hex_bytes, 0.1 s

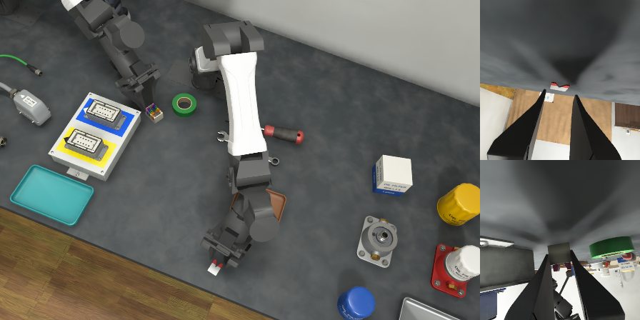R -129 975 651, 53 67 -52, 69 1 72, 26. L 65 977 260, -37 70 -61, 85 1 -52, 35. Camera 998, 10 88 46, 99 -11 0

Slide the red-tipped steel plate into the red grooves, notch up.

800800800800800800C918137FF81A800800800896
